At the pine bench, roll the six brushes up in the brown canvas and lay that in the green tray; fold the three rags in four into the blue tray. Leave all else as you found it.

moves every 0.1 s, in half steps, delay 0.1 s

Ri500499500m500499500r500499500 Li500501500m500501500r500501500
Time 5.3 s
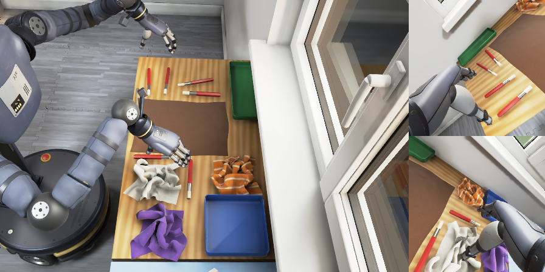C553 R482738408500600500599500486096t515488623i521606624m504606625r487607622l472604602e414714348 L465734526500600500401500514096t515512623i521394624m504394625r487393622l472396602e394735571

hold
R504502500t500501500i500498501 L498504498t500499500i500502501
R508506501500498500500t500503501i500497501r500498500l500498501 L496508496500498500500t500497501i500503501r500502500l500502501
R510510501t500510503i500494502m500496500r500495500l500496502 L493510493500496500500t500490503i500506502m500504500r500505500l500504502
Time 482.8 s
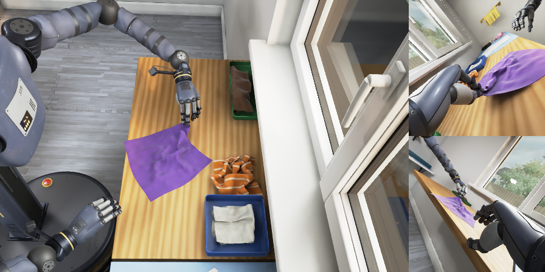C553 R439758369546571553547430553046t515516624i521577626m504577625r488578622l473580609e353708283 L494756457512584447481554582000t513454623i522449626m509447628r489457620l472451609e421704537

R492504541500506500500
R490506553500508500500l500499500
R488506560500510498500 L500498500
R487506562500510498500
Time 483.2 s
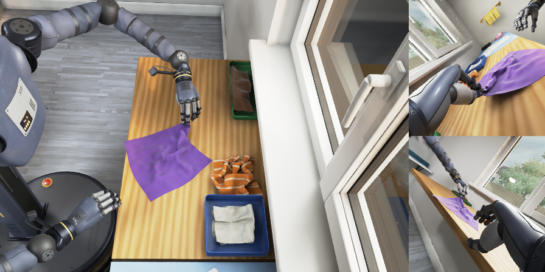C553 R438759378548571551549430551046t515516624i521577626m504577625r488578622l473580609e349718288 L494756457512584447481554582000t513454623i522449626m509447628r489457620l472451609e421704537

R487504562500508500500
R488504558500508500500
R494502535
R497502512e503508506
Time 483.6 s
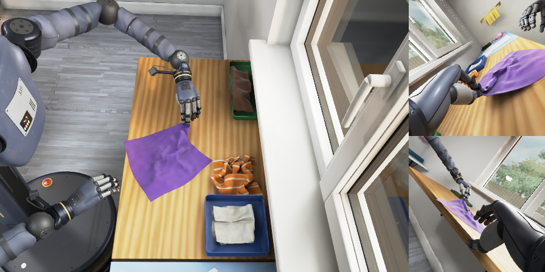C553 R435760391553571547552430548046t515516624i521577626m504577625r488578622l473579609e340736302 L495756457512584447481554582000t513454623i522449626m509447628r489457620l472451609e421704537

Re513492487
R500500498
Re509492489
Re513492487
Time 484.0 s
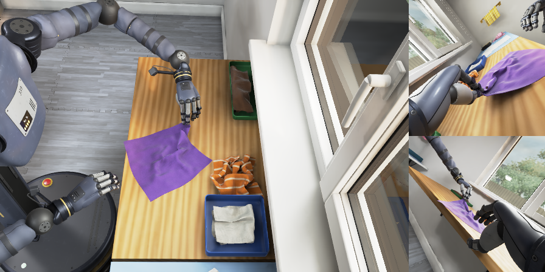C553 R435761392553571547553429547046t515516624i521577626m504577625r488578622l473579609e341737302 L495756457512584447481554582000t513454623i522449626m509447628r489457620l472451609e421704537

Re513494489
Re511494489 L500500500
Re513492489
Re515490488
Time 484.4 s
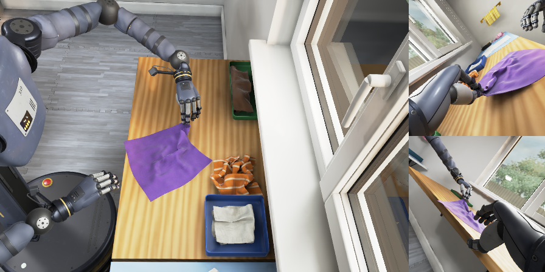C553 R435761392553571547553429547046t515516624i521577626m504577625r488578622l473579609e344735299 L495756457512584447481554582000t513454623i522449626m509447628r489457620l472451609e421704537

Re517490486
R498502504t500501500i500499500r500499500e521494486
R495504527502504500500m500499500e524514501
R492504551500510500500e523540522
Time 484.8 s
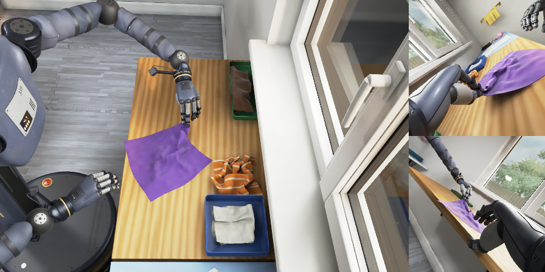C553 R435761393553571547553429547046t515516624i521577626m504577625r488578622l473579609e348733296 L494756457512584447481554582000t513454623i522449626m509447628r489457620l472451609e421704537

R491506561500514502500e515558543
R493510561498514502500
R496512559498516502500
R496512559498518502500
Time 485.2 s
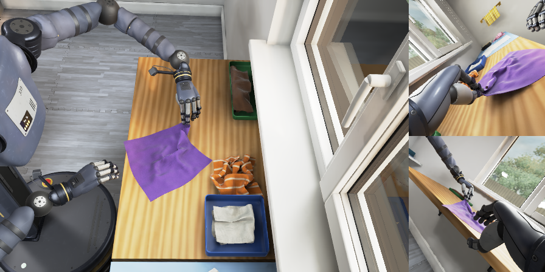C553 R433762405556571542557430542044t515517624i521576626m504576625r488577622l473579609e351745305 L494756458512584447481554582000t513454623i522449626m509447628r489457620l472451609e421704537

R496510559498518504500
R496510559498518504500
R499512561498518504500e475542599
R498512559498520504500e475532601
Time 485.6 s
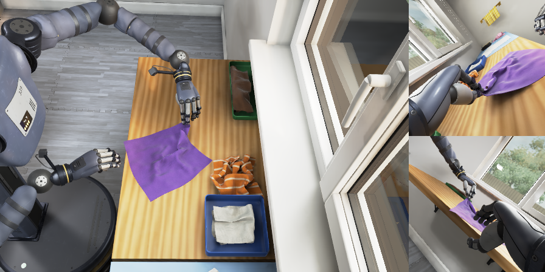C553 R433765417560573533564432535044t515517624i521576626m504576625r488577622l473579609e346758325 L494756458512584447481554582000t513454623i522449626m509447628r489457620l472451609e421704537

R500512556498518502500
R504510552498516502500l500499500
R511508543498512504500
R516506532498510502500i500499500r500499500
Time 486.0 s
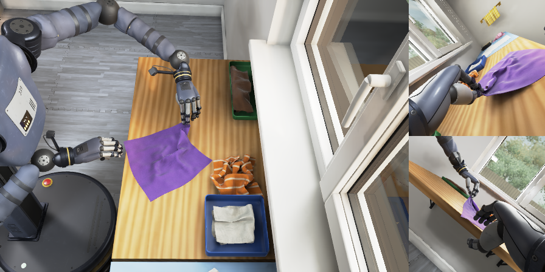C553 R433768430562575523570434526044t515517624i521576626m504576625r488577622l473579609e341763346 L494756458512584447481554582000t513454623i522449626m509447628r489457620l472451609e421704537

R521504526500508502500t500501500
R523502522500504502500
R518502516500504502500
R511502509
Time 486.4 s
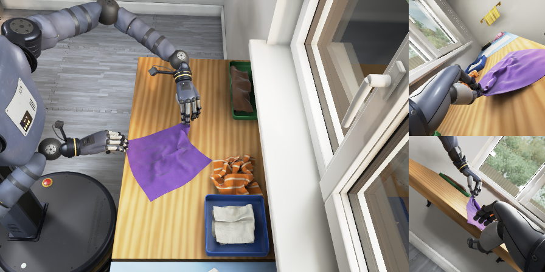C553 R437769436562576519573435522043t515518624i521575626m504576625r488576622l473578609e343765357 L494756458512584447481554582000t513454623i522449626m509447628r489457620l472451609e421704537

R504500504
hold
hold
R504500502t500502500i500498500m500499500r500498500l500498500
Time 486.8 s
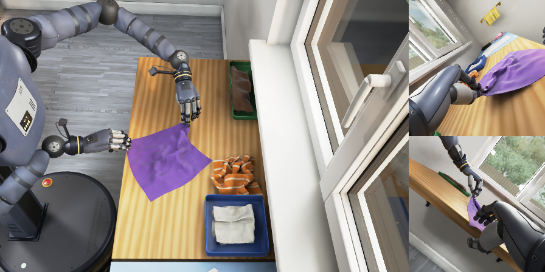C553 R439769437562577518574436521043t515518624i521575626m504576625r488576622l473578609e344766360 L494756458512584447481554582000t513454623i522449626m509447628r489457620l472451609e421704537

R508498503t501509499i499495499m500497499r500496500l500495500
R513498505t500502500i500498500m500499500l500496500
R513498505t501512498i500493499m500496499r500495500l500495500
R513498505t500500501i500498501m500498501l500498500
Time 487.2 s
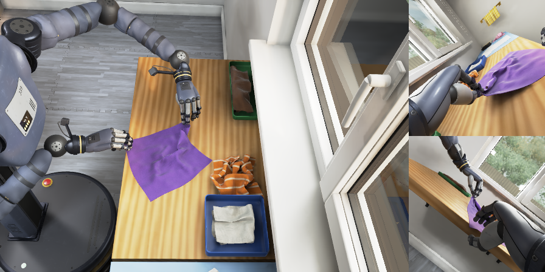C553 R441769438562577518574436521035t515523624i521572625m504574625r488572622l472574609e345766361 L494756458512584447481554582000t513454623i522449626m509447628r489457620l472451609e421704537

R513498505t500502500i500496500m500496500r500495500l500495500
R508500503500502500500t499500501i500498500m500496500l500497500
Rt500503500i500495500m500495500r500495500l500495500
R500504498m500495500
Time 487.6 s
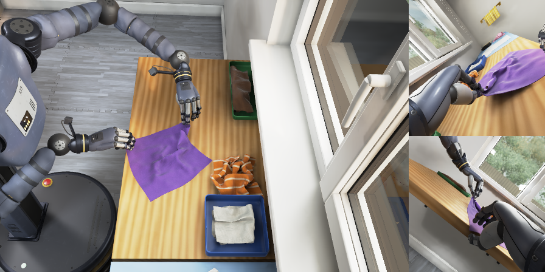C553 R443769439562577518574436521027t515526624i521567625m504569625r488567622l472569609e347767363 L495756458512584447481554582000t513454623i522449626m509447628r489457620l472451609e421704537

Rt500504500i500495500m500496500r500495500l500495500
R498504498m500495500
Rt500503500i500495500m500495500r500495500l500495500
R496500498t500503500m500495500r500497500
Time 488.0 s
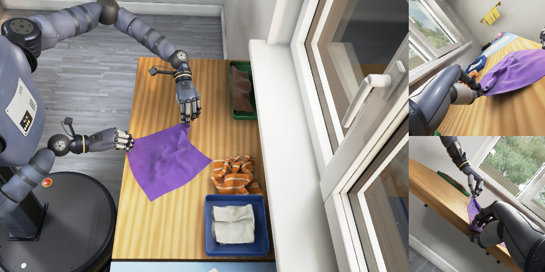C553 R443769438562577518574436521018t515530624i521562625m504564625r488562622l472564609e347767362 L494756458512584447481554582000t513454623i522449626m509447628r489457620l472451609e421704537

R494498499t500504500i500494500m500495500r500496500l500495500
Rm500495500r500497500
R496500498t500504500i500493499m500495500r500495500l500494500
R494500499t500504500i500492499m500494499r500495500l500494500
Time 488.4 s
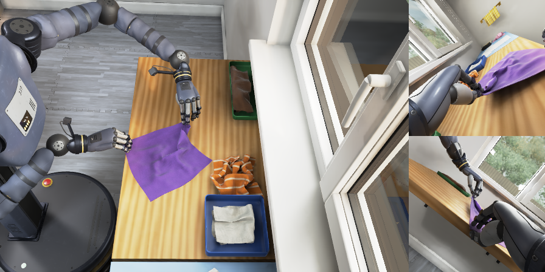C553 R442769438562576518574435520010t515534624i521558626m504559626r488557622l472559609e346766362 L494756458512584447481554582000t513454623i522449626m509447628r489457620l472451609e421704537

R496500498t500504500m500493499r500495500l500494500
Rt499504500i500492499m500493499r500494500l501494500
R498502500t499504500i499492498m500493499r500494500l501495500
Rt500505500i499492498m500498499
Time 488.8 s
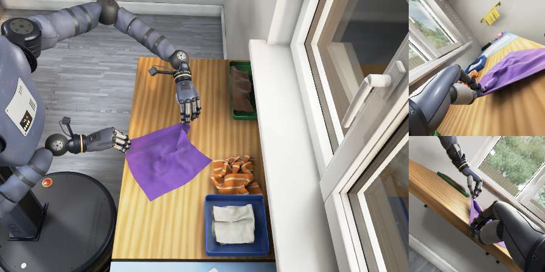C553 R442768438562576518573435520003t515537625i522554627m503556627r488551622l472551610e346766362 L494756457512584447481554582000t513454623i522449626m509447628r489457620l472451609e421704537

Rt500507500i499496499
Rt500508499
Rt500509499
Rt502514495i499489496m501495498r501496498
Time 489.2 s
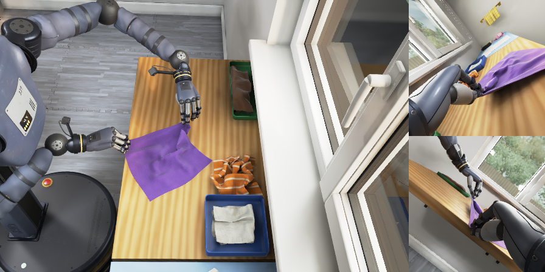C553 R441768438562576517573435521000t514539626i521554627m503555626r487550623l473549610e346766362 L494756457512584447481554582000t513454623i522449626m509447628r489457620l472451609e421704537

Rt503528487i498481492m501490495r501495497
Rt506542477i497472487m501485493r501493496
Rt505544476
Rt504543477r501496498
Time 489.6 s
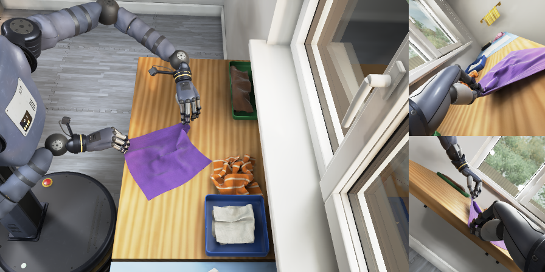C553 R442768438562576518573435520000t515542625i523553627m503552625r488546621l473549610e346766362 L494756457512584447481554582000t513454623i522449626m509447628r489457620l472451609e421704537

hold
Ri496473487
hold
Rt507539478
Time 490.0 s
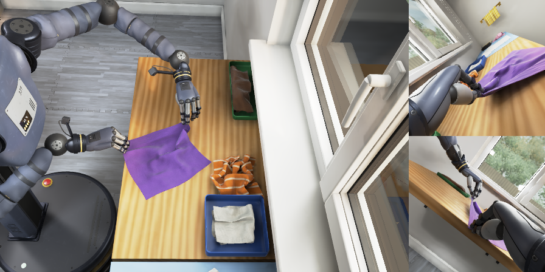C553 R441768438562576518573435520000t513545625i522551626m501552625r488545620l473549610e346766362 L494756457512584447481554582000t513454623i522449626m509447628r489457620l472451609e421704537

hold
Le498508500
Le494524499
Le490538497
Ri496477488 Le489540495
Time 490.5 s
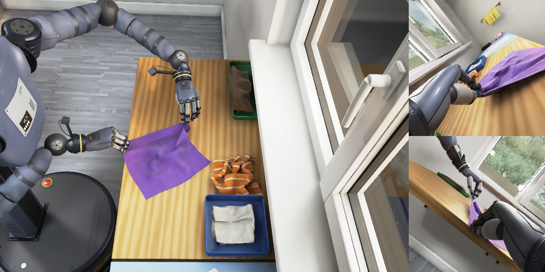C553 R441768438562576518573435521000t513546624i522549625m501552626r488546620l473549610e345766362 L494756457512584447481554582000t513454623i522449626m509447628r489457620l472451609e420706537

Le485540496
Le487544491
Le489544489
Le491542487
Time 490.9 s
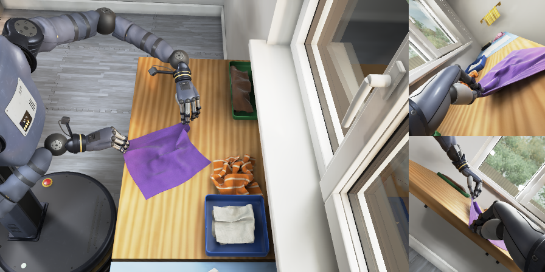C553 R441768438562576518573435521000t513546624i522549625m501552626r488546620l473549610e345766362 L494756458512584447481554582000t513454623i522449626m509447628r489457620l472451609e417716536

Le490544483
Le490546481
Le491546477
Le491546473
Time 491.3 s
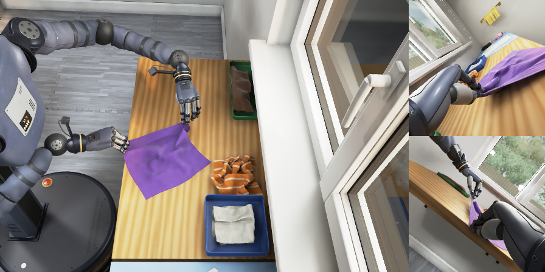C553 R441768438562576518573435521000t513546624i522549625m501553626r488546620l473549610e345766362 L494756458512584447481554582000t513454623i522449626m509447628r489457620l472451609e414725533

Re507502493 Le493546469
Le494548464
Le496548460
Le497546454
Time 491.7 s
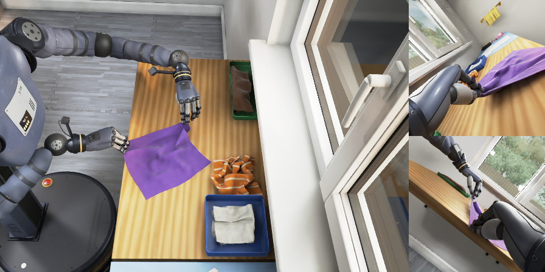C553 R441768438562576518573435521000t513546624i522549625m501553626r488546620l473549610e346766361 L494756458512584447481554582000t513454623i522449626m509447628r489457620l472451609e412736526

Le499544450
Le502542445
Le504540441
Le507536437
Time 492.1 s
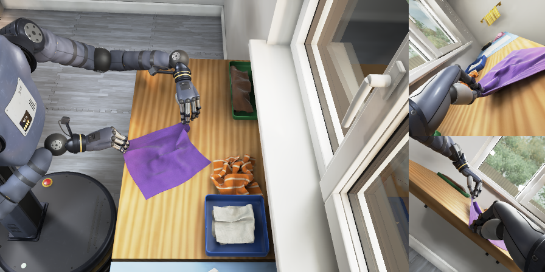C553 R441768438562576518573435521000t513546624i522549625m501553626r488546620l473549610e346766361 L494756458512584447480554582000t513454623i522449626m509447628r489457620l472451609e412746515

Le509530435
R502506498 Le510522443
R506502495500498502500 L500496498
R507496493 L498492498500500498500
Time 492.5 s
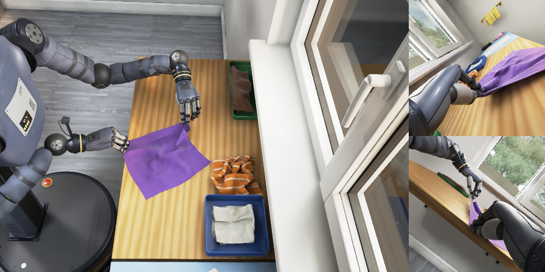C553 R441768438562576518573435521000t513546624i522549625m501553626r488546620l473549610e346766361 L494756458512584447480554582000t513454623i522449626m509447628r489457620l472451609e413752502

R513488489498496502500 L498486498500498498500
R518480484498494502500 L496484496500496500500
R520474480498494502500 L492484497500496500500
R522468477498492502500 L490480497500494500500
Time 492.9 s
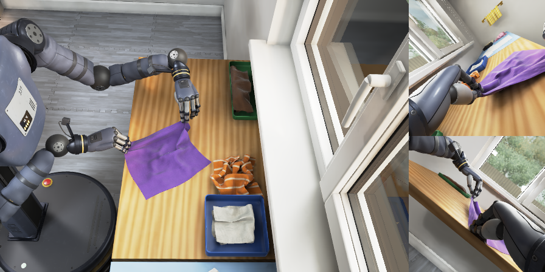C553 R443765436560577519574437524000t513546624i522549625m501552626r489543619l473549610e350767359 L493754458513584447479554581000t513454623i522449626m509447628r489457620l472451609e412753502

R525464471498488504500 L488472499500492500500
R530458464499484506500 L486468498500490500500e486508498
R536450460499480506500 L485464496500486500500
R537446456497478508500 L485458496500484500500
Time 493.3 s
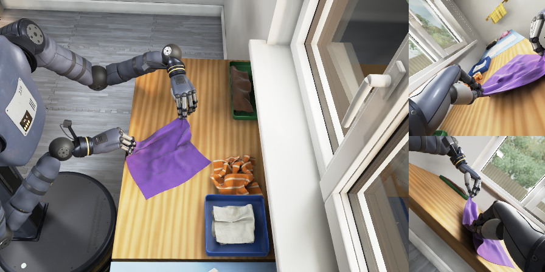C553 R449757430556580523573439531000t512547624i522548625m501553626r489543619l473549610e361769352 L491748458517584448474554580000t513454623i522449626m509447628r489457620l472451609e409755503

R539446455495476509500 L483456496500484500500
R539446455497476508500 L483456496500484500500
R539446455497478508500 L483456496500484500500
R537446456495478509500 L485456496502484502500e500502496
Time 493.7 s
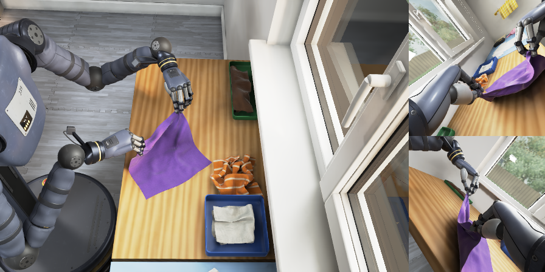C553 R457746420547583530570445545000t511551623i521544623m500555627r489543619l473549610e385766338 L488739457523584451464554576000t513454623i522449626m509446628r489457620l472451609e406756504

R536444458495478507500t509532481 L485456496502484502500e506504485
R534444462497478506500t509531481 L483454496502484502500e509500491
R529442469497482506500 L483450496502486502500
R525440475496484504500 L485446496502488502500
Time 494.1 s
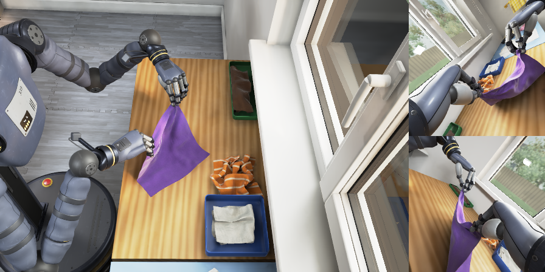C553 R465734411537587534564450558000t511552622i521542623m500555627r489543619l473549610e404754325 L484729456528585455454553572000t513454623i522449626m509446628r489457620l472451609e407756502

R522440477496484504500 L485446496504490504500
R522438479496484504500 L485446496504490504500
R522438479496486504500 L485446494504488504500
R520438480496486504500 L485446494504488504500
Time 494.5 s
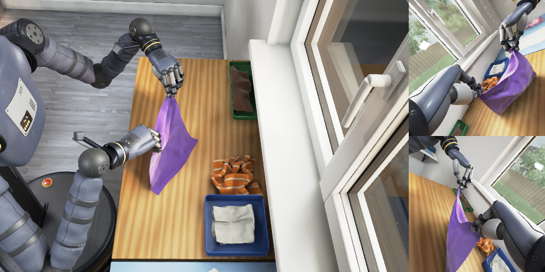C553 R470720406530589535558454567000t511552622i521542623m500556627r489543619l473549610e416742319 L481717455530587460447550569000t513454623i522449626m509446628r489457620l472451609e413752504

R520438480496486502500 L485444496504488504500e546474479
R520440482496486502500 L485444496504490504500e560482425
R520444480496488502500 L487448493502490504500e565482396
R518452482496488502500 L489458493502490504500e556476407
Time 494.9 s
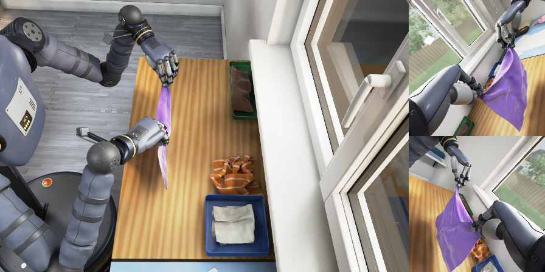C553 R474706402524591535552458574000t511552622i521542623m500556627r489543619l473549610e426731318 L478705454531589466440546565000t513454623i522449626m509446628r489457620l472451609e423746498

R513466489498492502500 L492470497e537478438
R506480495498496502500 L494482499502496502500e521482468
R502490500500498500500 L496492500e509492487
hold
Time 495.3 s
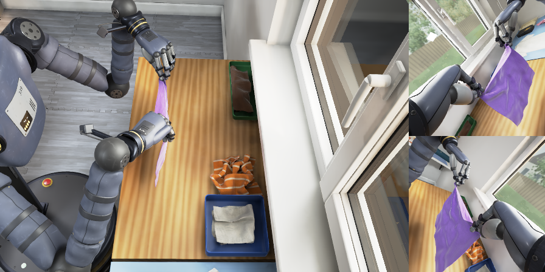C553 R477699399520592534548460578000t511552622i521542623m500556627r489543619l473549610e431725318 L476698453531590468436544562000t513454623i522449626m509446628r489457620l472451609e432742483

R500500500500500500500
hold
hold
hold
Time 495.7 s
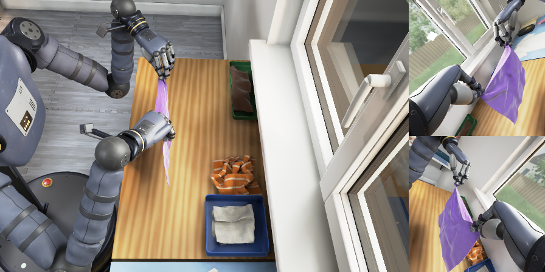C553 R477698399520592535547460578000t511552622i521542623m500556627r489543619l473549610e431724319 L476698453531590469435544562000t513454623i522449626m509446628r489457620l472451609e432742483

hold
hold
hold
hold
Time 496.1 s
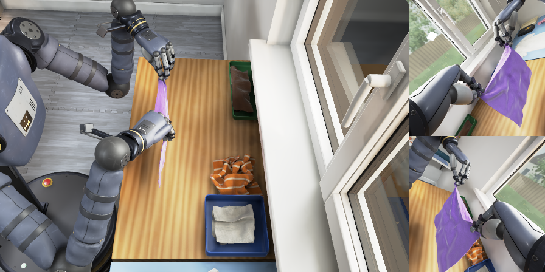C553 R477698399520592535547460578000t511552622i521542623m500556627r489543619l473549610e431724319 L476698453531590469435544562000t513454623i522449626m509446628r489457620l472451609e432742483

hold
hold
hold
hold
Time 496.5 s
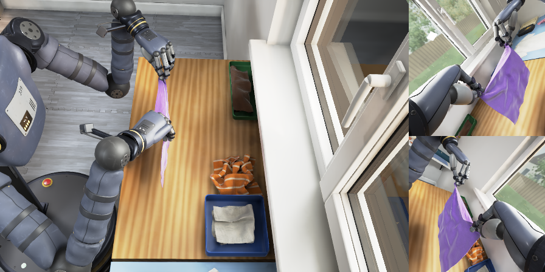C553 R477698399520592535547460578000t511552622i521542623m500556627r489543619l473549610e431724319 L476698453531590469435544562000t513454623i522449626m509446628r489457620l472451609e432742483

hold
hold
hold
hold
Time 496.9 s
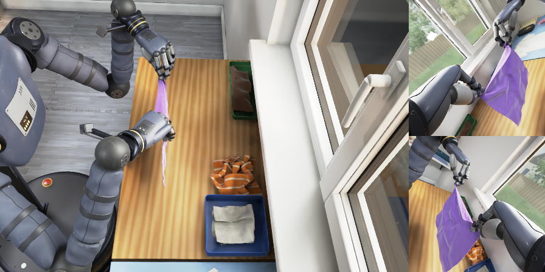C553 R477698399520592535547460578000t511552622i521542623m500556627r489543619l473549610e431724319 L476698454531590469435544562000t513454623i522449626m509446628r489457620l472451609e432742483

hold
hold
hold
hold
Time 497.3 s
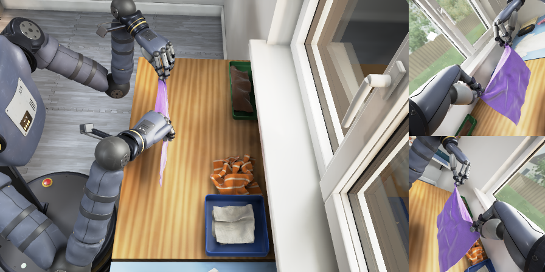C553 R477698399520592535547460578000t511552622i521542623m500556627r489543619l473549610e431724319 L476698454531590469435544562000t513454623i522449626m509446628r489457620l472451609e432742483

hold
hold
hold
hold
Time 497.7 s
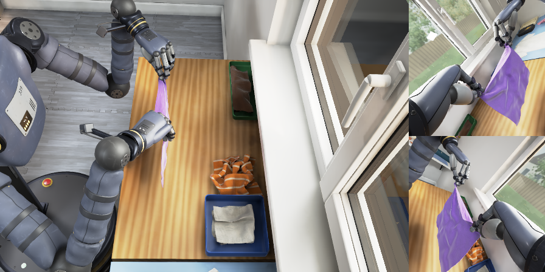C553 R477698399520592535547460578000t511552622i521542623m500556627r489543619l473549610e431724319 L476698453531590469435544562000t513454623i522449626m509446628r489457620l472451609e432742483

hold
hold
R498508498 L496506500
R494518499502498498500 L494514501500500498500
R490528499504496498500 L490522499e475524515
